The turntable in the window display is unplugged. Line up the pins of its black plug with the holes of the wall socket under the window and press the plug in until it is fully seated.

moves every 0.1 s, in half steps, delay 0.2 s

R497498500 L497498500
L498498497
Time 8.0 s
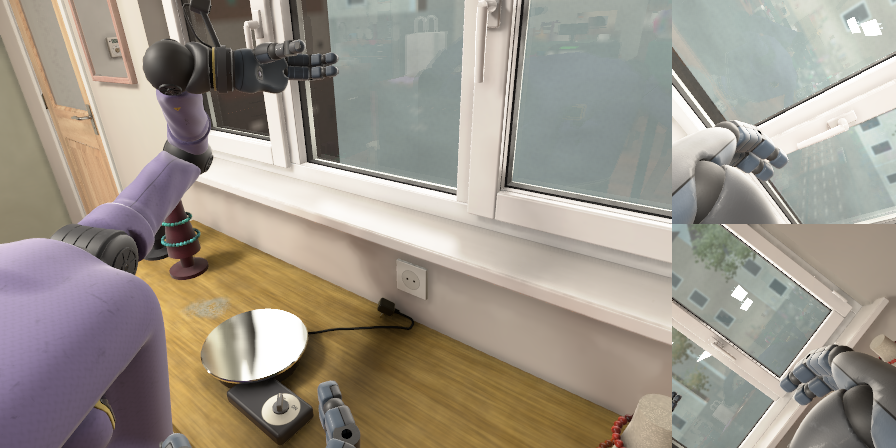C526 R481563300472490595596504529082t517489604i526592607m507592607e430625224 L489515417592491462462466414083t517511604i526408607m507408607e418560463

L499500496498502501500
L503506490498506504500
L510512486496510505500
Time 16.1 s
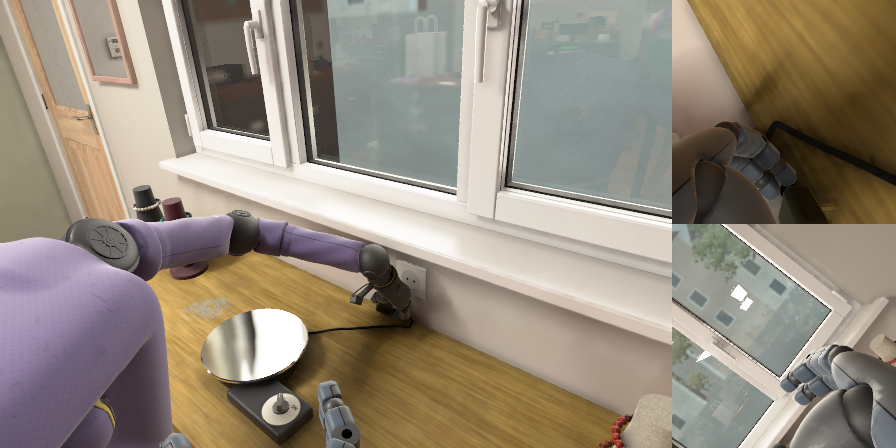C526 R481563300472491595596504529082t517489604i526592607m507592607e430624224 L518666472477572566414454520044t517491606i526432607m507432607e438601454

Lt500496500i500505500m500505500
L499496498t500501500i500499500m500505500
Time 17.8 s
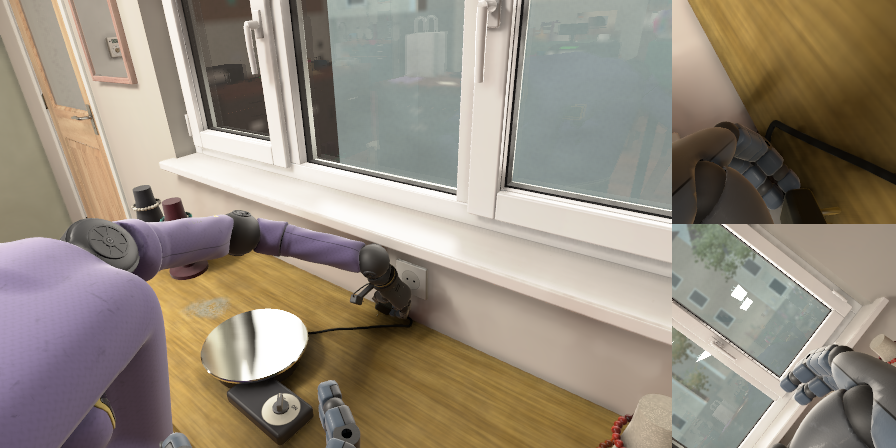C526 R481563300472491595596504529082t517489604i526592607m507592607e430624224 L518666472477572566414454520033t514489606i526440606m507440606e438601454

hold
L497494495503504500500
L494492492506508501500
L492488486510516503500t507470493m500511496
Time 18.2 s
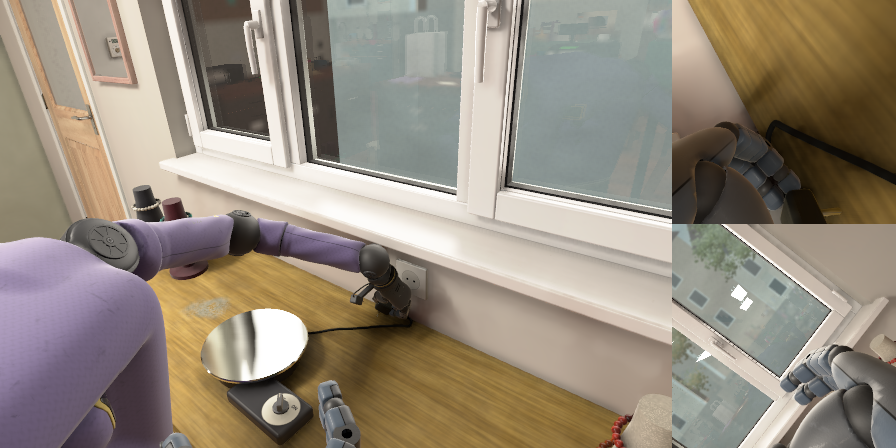C526 R481563300472491595596504529082t517489604i526592607m507592607e430624224 L518666472477572566414454520033t514489606i526440607m507441607e438601454

L490482480515522504500
L490480475518528504500
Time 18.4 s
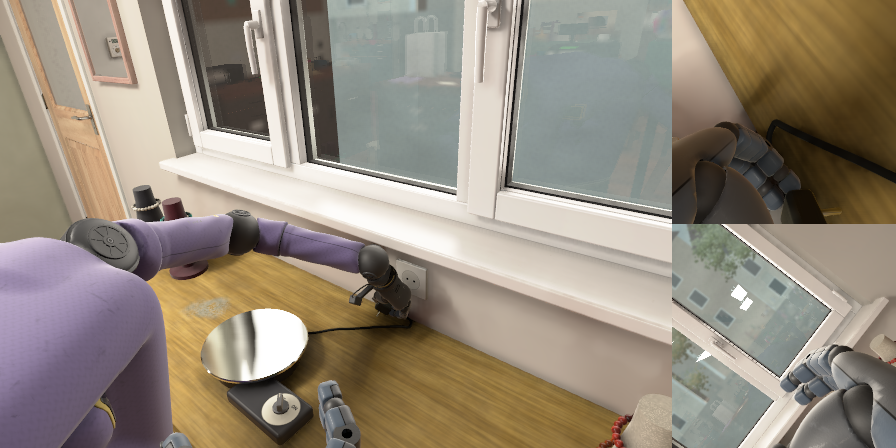C526 R481563300472491595596504529082t517489604i526592607m507592607e430624224 L518665471479570569415453522033t514489606i526440607m507441607e437600455

L491480474518532504500
L491480477518532504500
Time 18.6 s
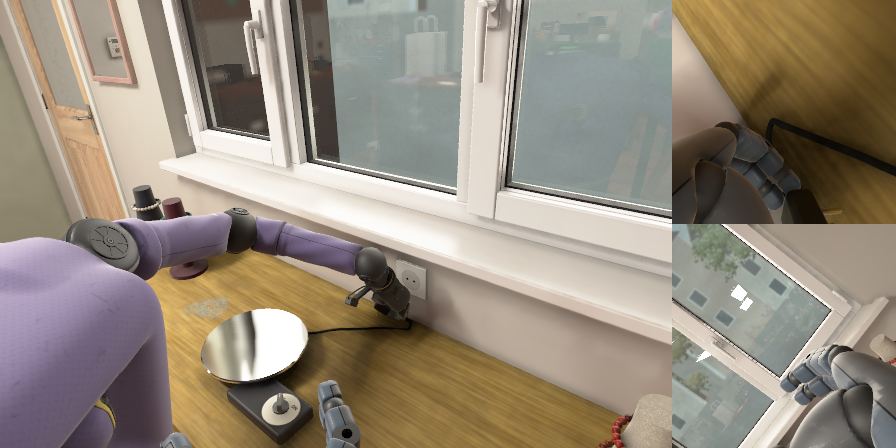C526 R481563300472491595596504529082t517489604i526592607m507592607e430624224 L517663468485565575418450527033t515489606i526440607m507440607e436599456

L491482477519532506500
L490482480521532505500
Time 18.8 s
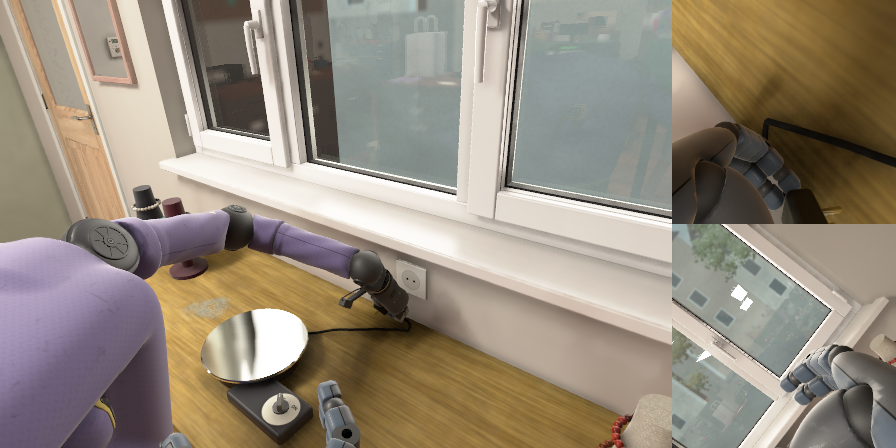C526 R481563300472491595596504529082t517489604i526592607m507592607e430624224 L517662466493559580422446533033t515489606i526440607m507440607e435598457

L490484480519532506500
L490484483519532506500t507470492
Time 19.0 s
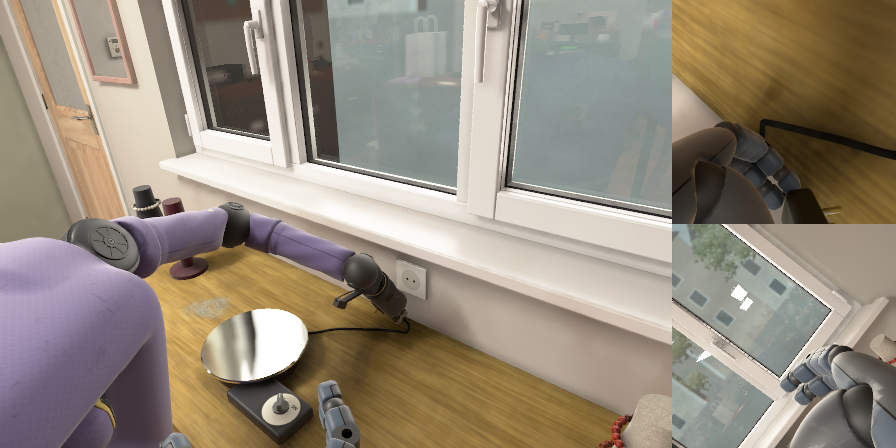C526 R481563300472491595596504529082t517489604i526592607m507592607e430624224 L516660464502553585428442538033t515489606i526440607m507440607e433597458

L492484486521532505500
L492486486521532505500
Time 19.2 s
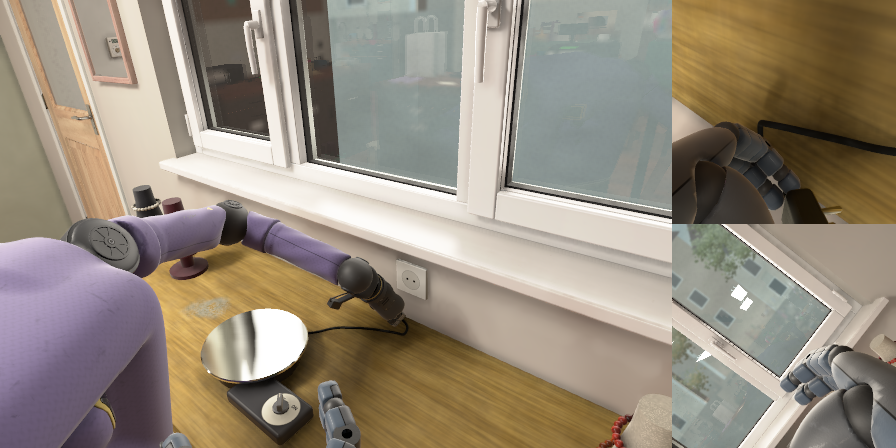C526 R481563300472491595596504529082t517489604i526592607m507592607e430624224 L516658462511547588434438542033t515489606i526440607m507440607e432596459

L493486487519532506500
L493486490518532504500
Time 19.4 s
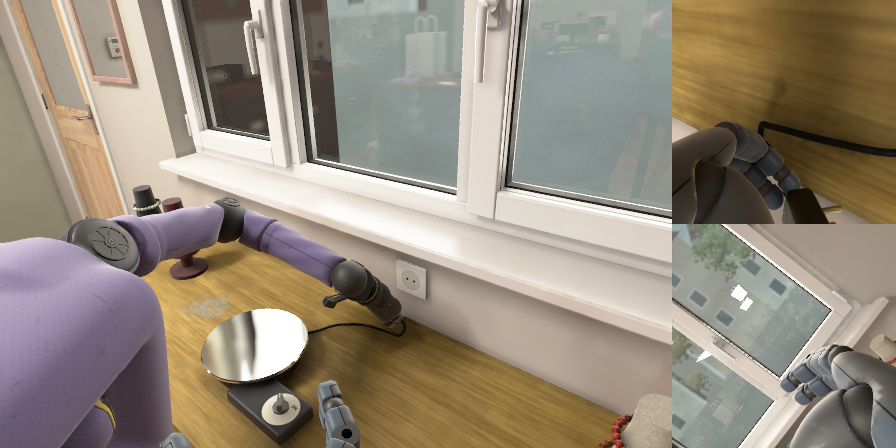C526 R481563300472491595596504529082t517489604i526592607m507592607e430624224 L515657461521540589440433544033t516489606i526440607m507440607e431595459

L493488490518532504500
L494488492521532505500
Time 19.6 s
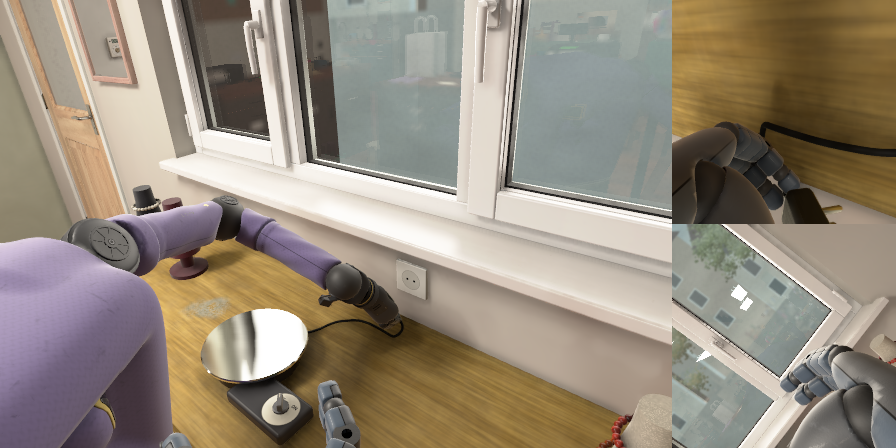C526 R481563300472490595596504529082t517489604i526592607m507592607e430624224 L515656459531535589447429546033t516489606i526440607m507440607e430593460

L494488492521532505500
L494488495519532506500
